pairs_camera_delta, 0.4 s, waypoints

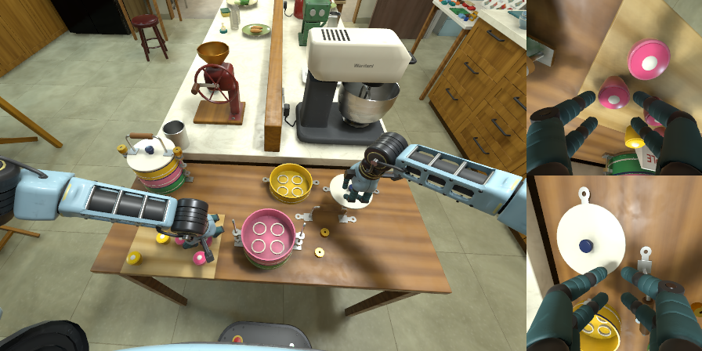R 274 48 696, 1 46 89, -7 89 -46, 15, tips 19 -16 131, 19 16 131, -19 16 131, -19 -16 131. L -179 172 669, -13 39 91, -89 36 -27, 44, tips 19 30 131, 19 -30 131, -19 -29 131, -19 30 131. Base. Head 4 53. Camera 683, 0 -60 -80

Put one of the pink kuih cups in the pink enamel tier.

R: position x=+0 y=+0 z=+0 thumb thumb_x=+0 thumb_y=+0 thumb_z=+0 index index_x=+0 index_y=+1 index_z=+0 middle middle_x=+0 middle_y=+0 middle_z=+0 ring ring_x=+0 ring_y=+0 ring_z=+0 | L: position x=+0 y=+0 z=+1 grip=-13 thumb thumb_x=+0 thumb_y=-6 thumb_z=+0 index index_x=+0 index_y=+6 index_z=+0 middle middle_x=+0 middle_y=+4 middle_z=+0 ring ring_x=+0 ring_y=-5 ring_z=+0 | head pan=-0.1 tilt=-0.1
